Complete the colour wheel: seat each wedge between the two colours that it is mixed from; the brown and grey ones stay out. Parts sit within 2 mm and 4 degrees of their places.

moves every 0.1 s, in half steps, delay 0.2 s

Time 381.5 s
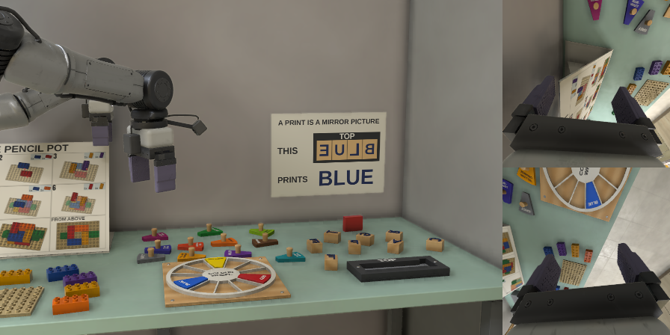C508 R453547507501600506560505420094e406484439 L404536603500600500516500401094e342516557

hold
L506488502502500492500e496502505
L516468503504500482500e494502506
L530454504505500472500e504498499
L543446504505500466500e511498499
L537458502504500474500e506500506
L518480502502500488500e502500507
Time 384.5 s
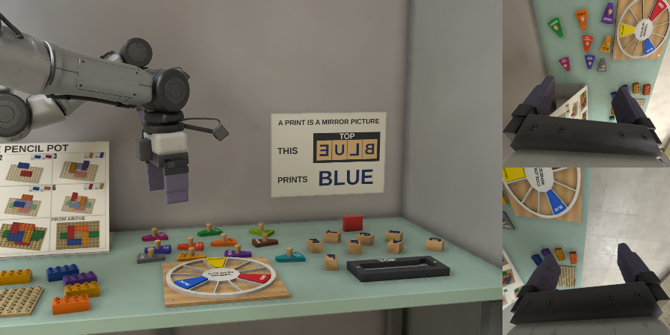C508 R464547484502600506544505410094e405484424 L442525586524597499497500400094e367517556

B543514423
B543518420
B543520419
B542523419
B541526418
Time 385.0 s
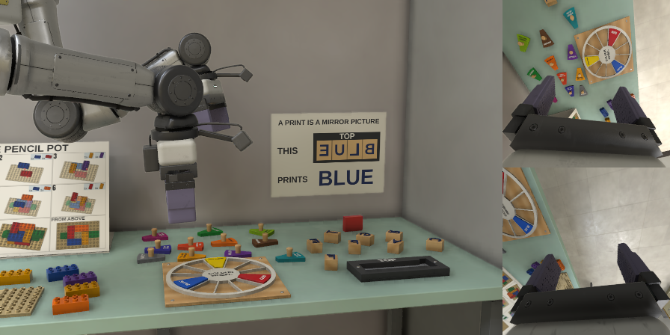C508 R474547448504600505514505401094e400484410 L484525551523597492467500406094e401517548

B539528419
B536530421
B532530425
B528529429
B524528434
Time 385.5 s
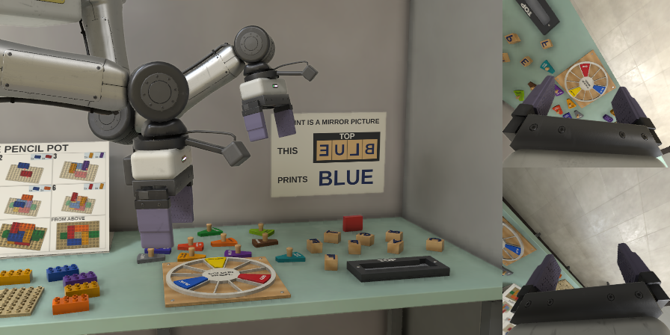C508 R473547419506600504484505401094e391484405 L515525514520597485440500420094e434517536

B520527439
B517525445
B514522452
B510519459
B507515467
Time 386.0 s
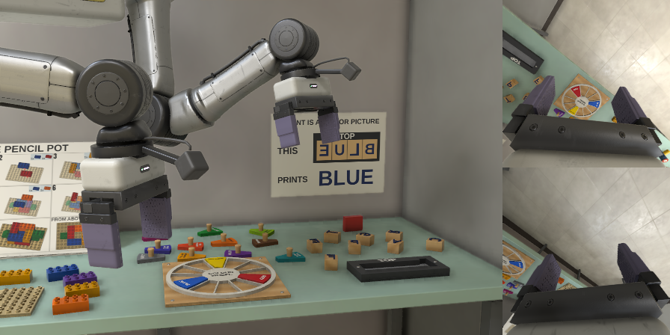C508 R465547403506600503462505408094e382484408 L527525487516597481423500436094e455517526

B506511475
B504507483
B501504492
hold
hold
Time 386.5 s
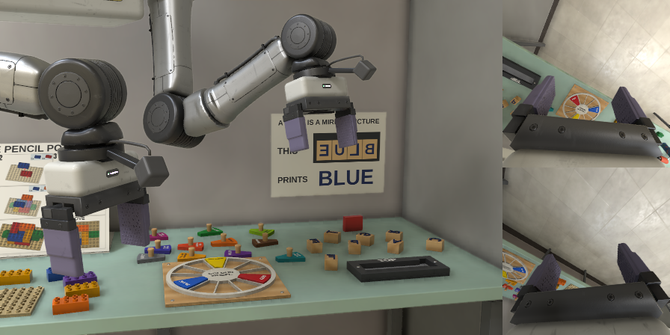C508 R458547396506600502450505414094e377484412 L531525471513597479415500447094e463517520

hold
hold
hold
hold
L501498498501502498500
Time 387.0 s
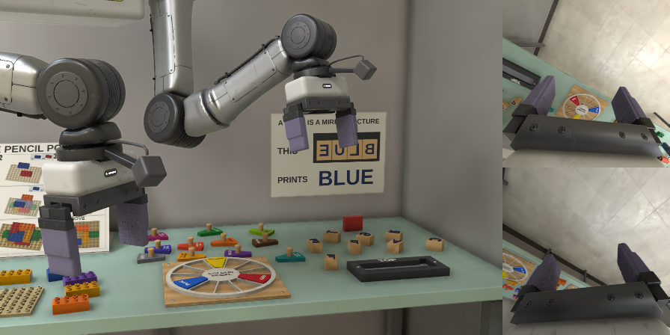C508 R458547396506600502450505414094e377484413 L531525471513597479415500447094e464517520

L501494496501508496500
L503490491502514492500
L504486487502518488500
L504484482503526484500
L502480480506532481500e527504519
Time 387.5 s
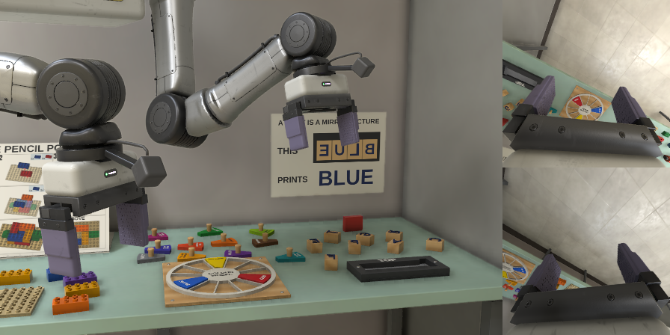C508 R458547396506600502450505414094e377484413 L531524470515597479412503452094e465517521

L500478475507538477500e534504526
L496478473509544473500e534504526
L490478472512550470500e536502526
L485480470514556469500e541500530
L478486470517560468500e544498533
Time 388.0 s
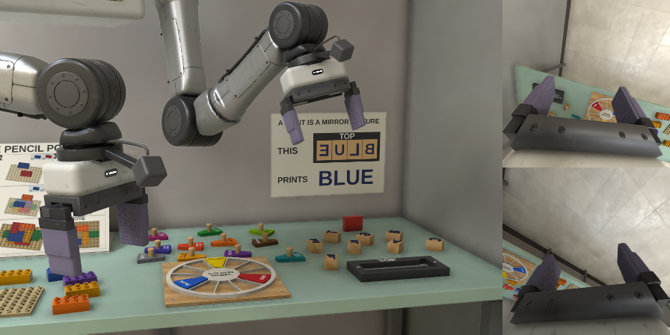C508 R458547396506600502450505414094e377484413 L531518464527594478404524483094e472517526

L471492474521564467500e545498536
L461500477526570466500e548496539
L454508481528574467500e551494542
L449520489532576466500e553490545
L443532500537578466500e553486549
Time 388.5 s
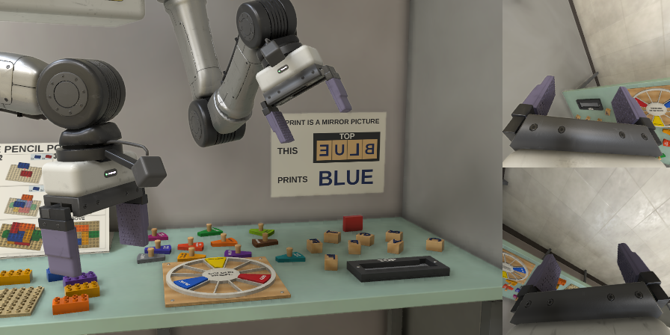C508 R458547396506600502450505414094e377484413 L526515457541588475420548536094e484517535

L437544511538580468500e553484551
L435554525542582469500e552480553
L434564541545582471500e554476554
L434572558547582473500e553472555
L437578576550582476500e553468557
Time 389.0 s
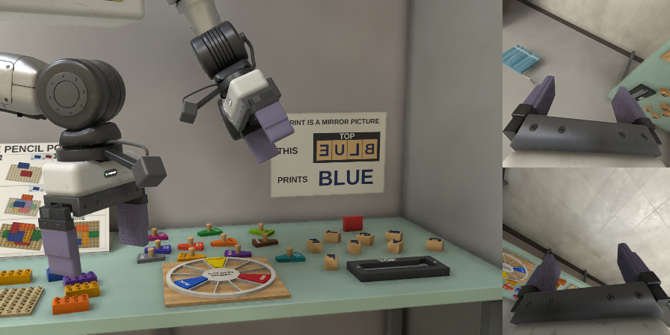C508 R458547396506600502450505414094e377484413 L508525458548582470493538592094e499513548

L442580594553582480500e551464557
L449580612554580484500e549460556
L454578628552576488500e546458557
L460570641554574490500e543456554
L467562651555570493500e540452551
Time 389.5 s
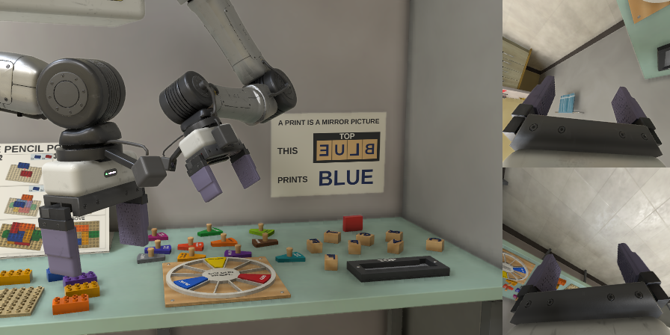C508 R458547396506600502450505414094e377484413 L492546480544586473567489574094e513504563

L473552658554566497500e538450550
L479540661551562500500e535450547
L485528661549558504500e532450544
L489516656549552505500e529450541
L492506651544546506500e524452535
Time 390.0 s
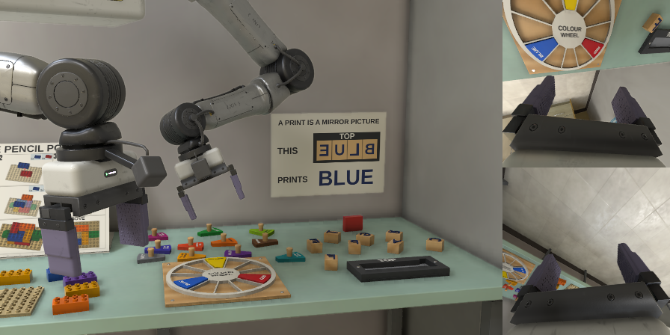C508 R458547396506600502450505414094e377484413 L483562522537592491593463505094e523491577

L493496643541542509500e523452533
L495488631539536511500e518456529
L495484616535532509500e517460526
L498482602528526509500e512466521
L498480588525522508500e511470518
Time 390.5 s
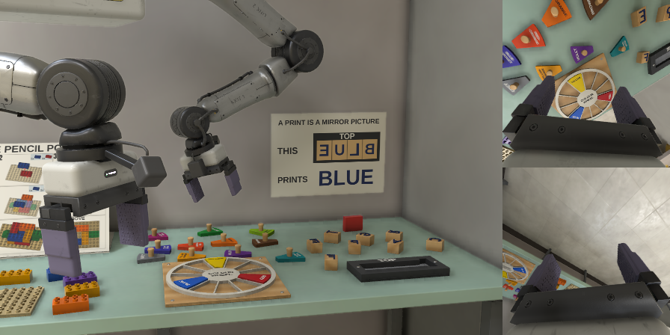C508 R458547397506600502450505414094e377484413 L481562563532594514585478452094e530478587

L498480571521518507500e508474515
L497484554517512506500e505480510
L498490537511508504500
L499494521508504502500
L499498508
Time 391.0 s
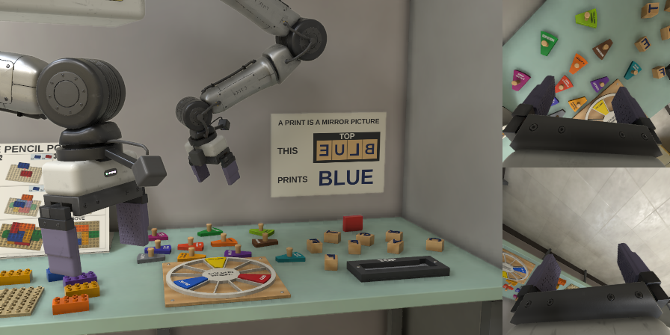C508 R458547396506600502450505414094e377483413 L481557585529591529575497434094e532470592

hold
L500500500
hold
L500500500500500500460
L491506503500500500460
L476512509500498500460
L452522518499492502500
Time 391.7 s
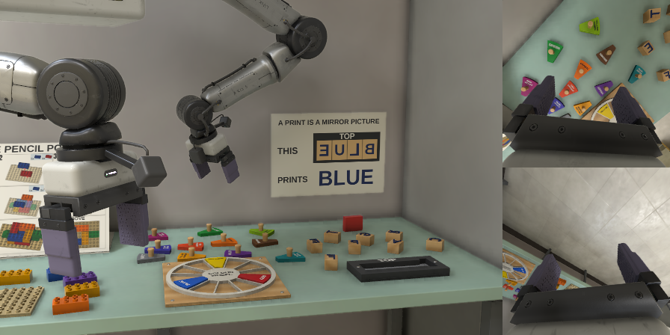C508 R458547396506600502450505414094e377483413 L481557588529590531573500432094e533469592

L435532525497486501500
L420538531497482501460
L415542533499480502465
L413542535499478502500e443562500
L411544534499478502500
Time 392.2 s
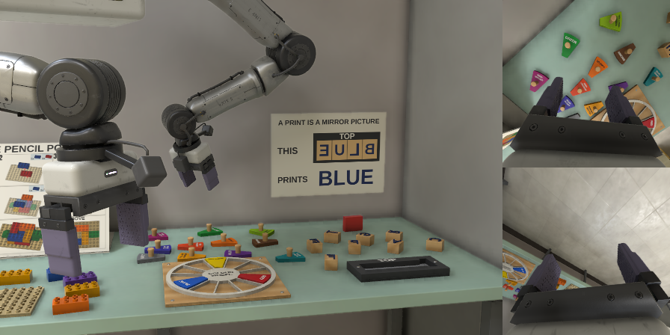C508 R458547396506600502450505414094e377483413 L469562593526591532578500438071e524480593

L413546533499478502500
L416548531500478500500
L428556527498480499500
L444562522497482501500
L468556513499488502500
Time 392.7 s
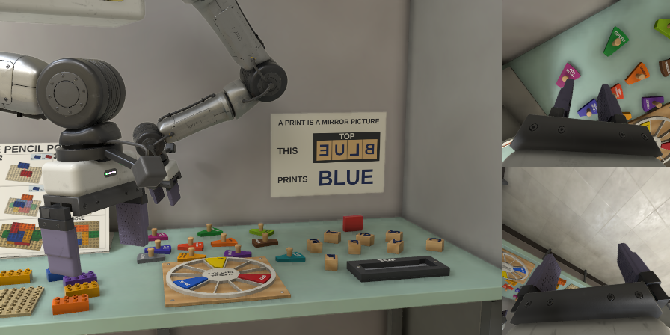C508 R458547396506600502450505414094e377484413 L444576603518591537590500457041e507496594

L486542504
L496526501
L500514500e497506491
L502506501
L501504498
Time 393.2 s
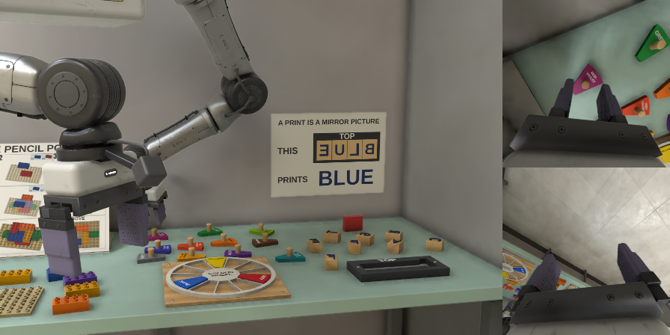C508 R458547396506600502450505414094e377484413 L435589606514592537594500465041e497502594

hold
L500500500
hold
hold
L501508504500498500486
L502516507
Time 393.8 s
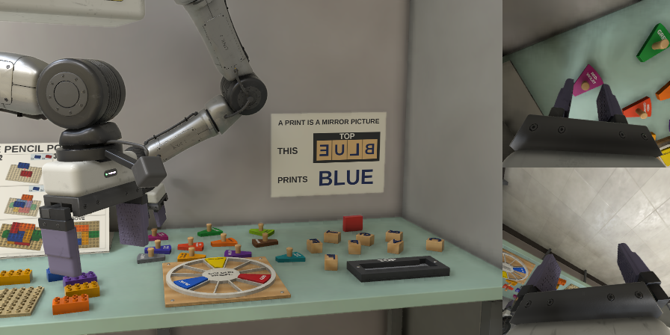C508 R458547396506600502450505414094e377484413 L435590606514592537594500465041e497502593

L504522508
L502524507
L501520504
L499512502
L500506500
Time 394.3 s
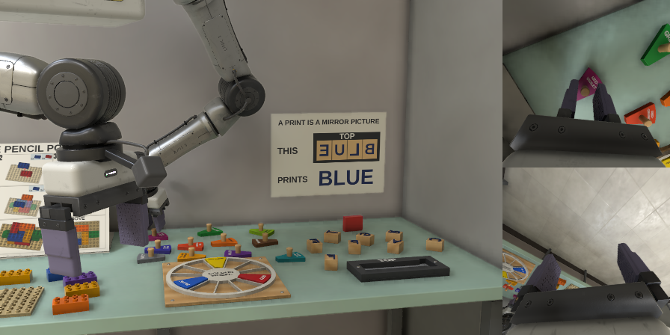C508 R458547396506600502450505414094e377484413 L436594608514592537594500466027e495503593

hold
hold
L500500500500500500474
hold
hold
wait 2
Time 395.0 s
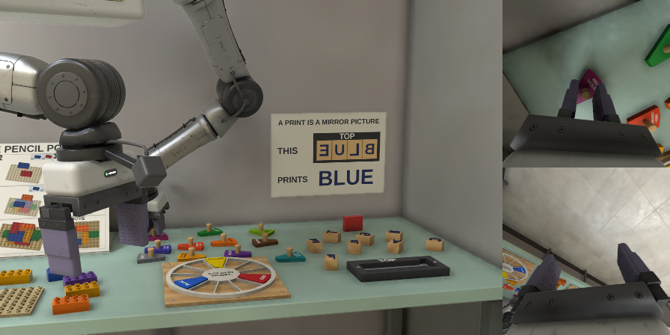C508 R458547396506600502450505414094e377484413 L436596608514592538594500466026e494504592

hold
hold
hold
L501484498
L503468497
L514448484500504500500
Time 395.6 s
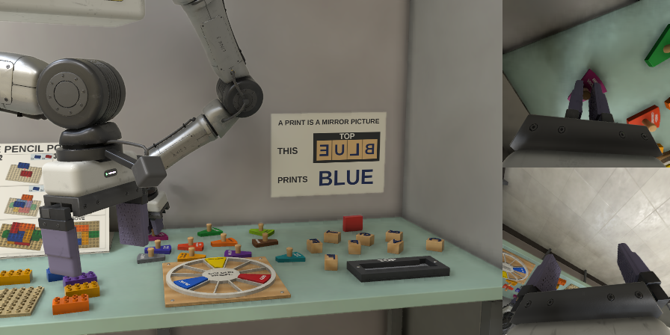C508 R458547396506600502450505414094e377484413 L436596608514592538594500466014e494504592

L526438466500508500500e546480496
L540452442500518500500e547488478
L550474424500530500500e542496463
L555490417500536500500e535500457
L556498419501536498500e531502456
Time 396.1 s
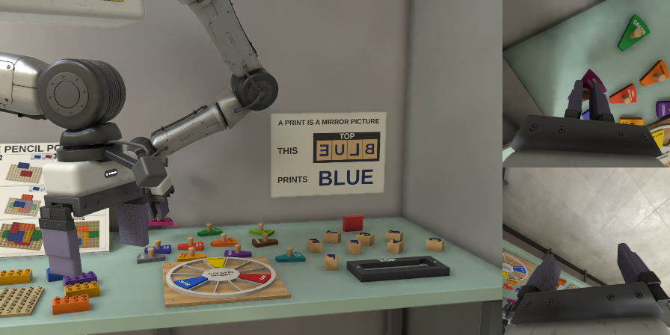C508 R458547397506600502450505414094e377484413 L442583598517592536590500456015e503500592

L556500419499536497500e532502454
L554500419500538500500
L554502419500538500500
L554500419500536500500
L553500421500538500500
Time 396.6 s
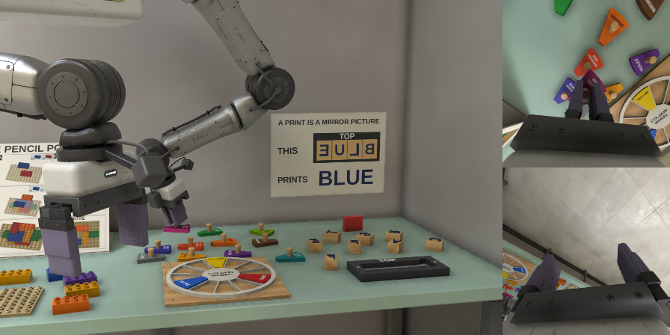C508 R458547396506600502450505414094e377484413 L457582576528592528569500428014e512500579

L554500419500538500500e531490449
L554500419498536499500e532488447
L554500419498536499500
L552500420500538500500
L552500420501538498500
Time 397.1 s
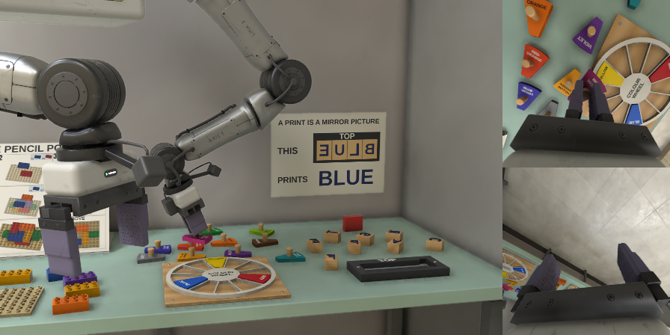C508 R458547396506600502450505414094e377484413 L470583556536592517544500410014e521497566

L552500418501536498500
L552500418500536500500e528476452
L552500418500536500500
L553500416500536500500
L552510418499528502500
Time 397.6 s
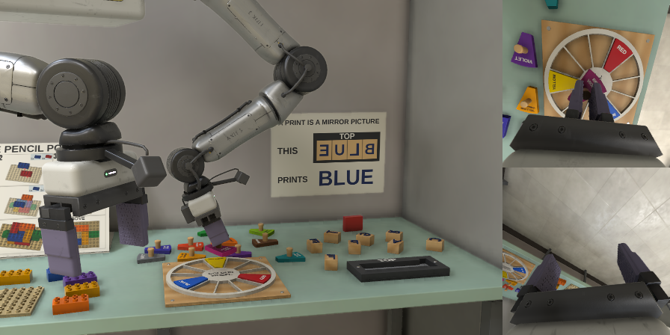C508 R458547396506600502450505414094e377484413 L486583531540592502506500400014e528492554

L548520423497520501500
L532530447498510499500
L514534475
L504528495e490510484
L502516501
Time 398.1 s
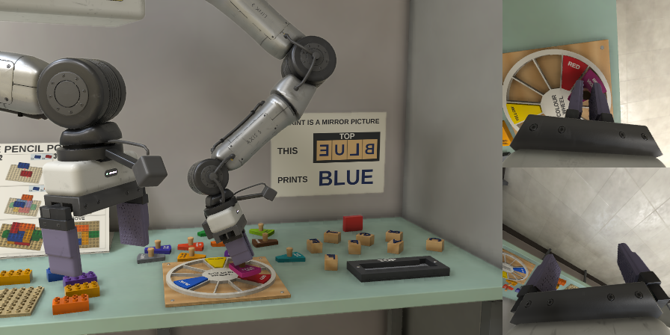C508 R458547396506600501450504414094e377484413 L498588513540592494487500401014e531488544

L503506499
hold
hold
hold
hold
L498502499
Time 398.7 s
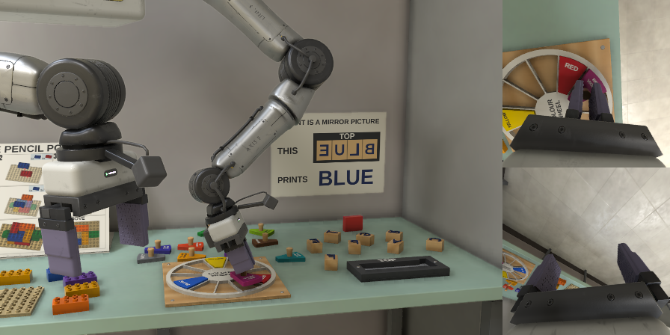C508 R458547396506600502450505414094e377484413 L498591513539592494487499401014e530490542

L498504499
L498506499
L500508500
L500510500
L500510500
L500508500
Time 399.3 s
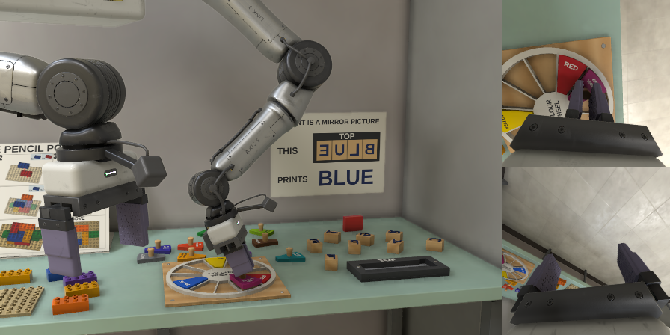C508 R458547396506600502450505414094e377484413 L498593513539592494487499401014e529491542

L499508502
hold
L500502500502500501500
hold
hold
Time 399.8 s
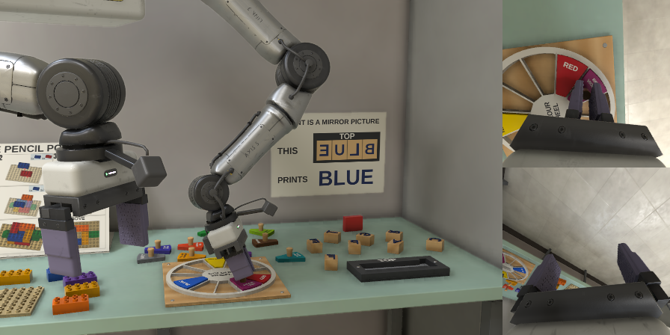C508 R458547396506600502450505414094e377484413 L498594513540592494487499401014e528492542

L497500501500500500512
hold
hold
hold
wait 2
L503498499
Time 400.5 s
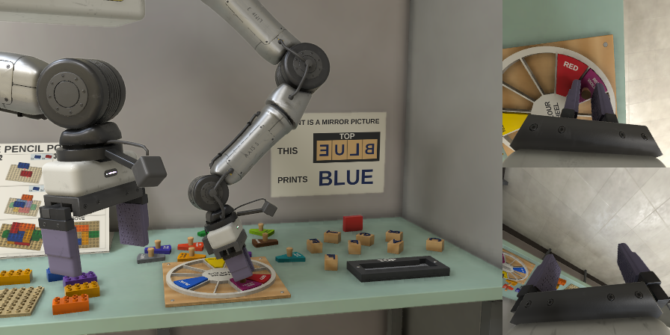C508 R458547396506600502450505414094e377484413 L497594513540592495487500401022e528492541

L503486499
L501472504
L497462528
L490460556500498500514
L485474584500492500500
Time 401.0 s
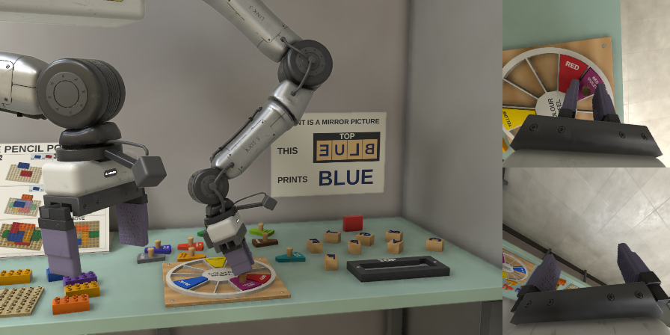C508 R458547396506600502450505414094e377484413 L497591513539592495487500401026e530491542

L481490601500488500500
L480498607500488500500e498498556
L480500607500488500500e495498553
L480500605500486500500e493498554
L480502607499486502500e491498554
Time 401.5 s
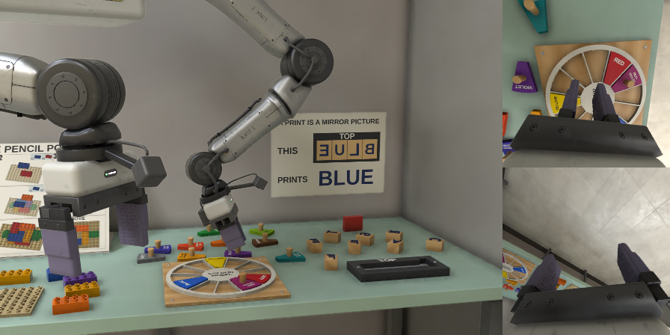C508 R458547397506600502450505414094e377484413 L493585535539592498494500400026e532488556

L480502605499488502500
L480500605500488500500
L480500605500486500500
L480500605502486501500
L480502601502488501500e483502539
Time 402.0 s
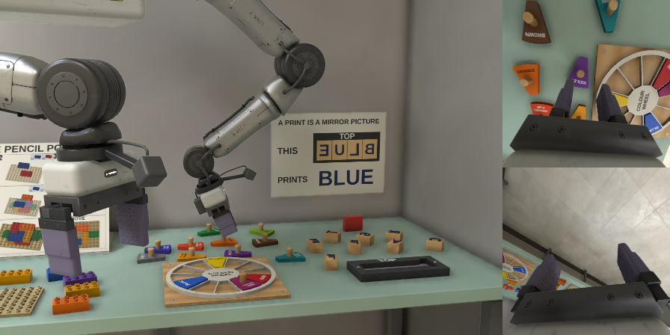C508 R458547396506600502450505414094e377484413 L488585567539592503508500400040e529487571

L482506593500490500500e482506530
L486514569e482508523
L491518546500498500500e482506523
L496516520e486504518
L498510506e492502512
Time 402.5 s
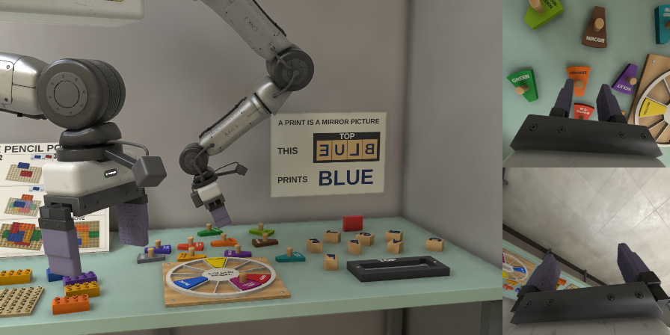C508 R458547397506600502450505414094e377484413 L483588591538592506516500401040e525488582

L501506498e496500505
hold
L500502500
hold
L500500500
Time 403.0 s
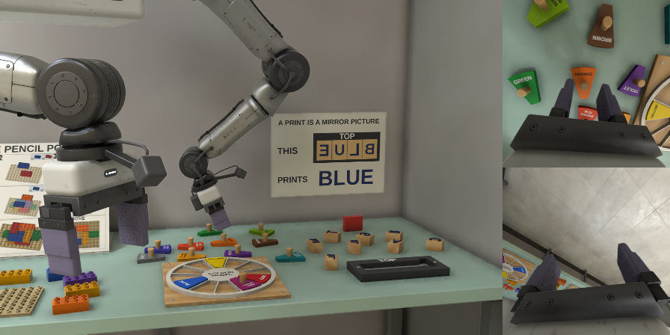C508 R458547396506600502450505414094e377483413 L483590592538592506517500401040e522489584

hold
L502500501500500500486
L504508501
L505518504
L503524503
L502526501
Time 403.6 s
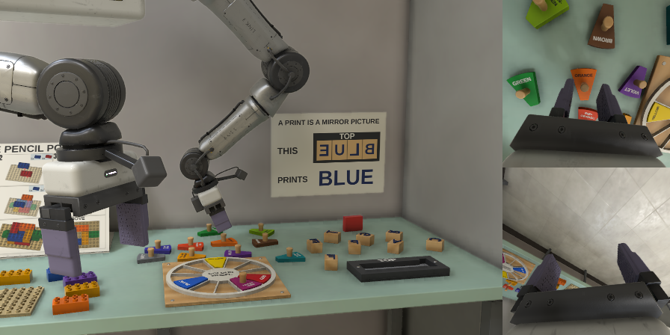C508 R458547396506600502450505414094e377483413 L483590592538592506517500401040e522489584

L502522501
L502514501
L500506500
hold
L500500500500500500474
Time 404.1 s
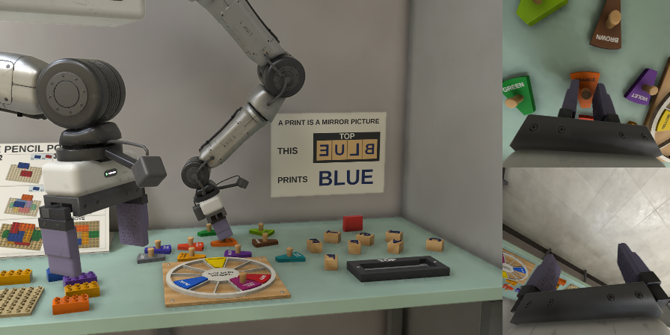C508 R458547396506600502450505414094e377483413 L484596593538592506516500401026e519492583

L500500500
hold
hold
hold
hold
hold
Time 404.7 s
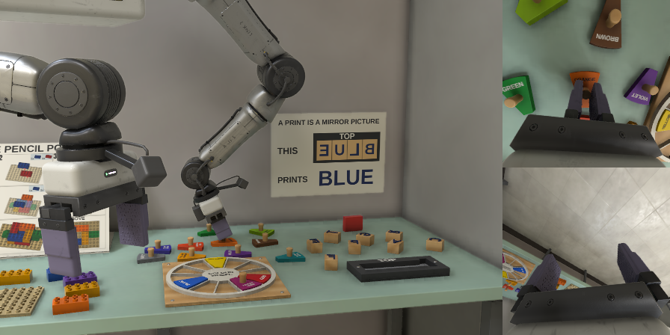C508 R458547396506600502450505414094e377483413 L484596593538592506516500401015e519492583

hold
L500488500
L501472498
L506452487500498500500
L511440472500496500500
L519450443500490500500e537466491
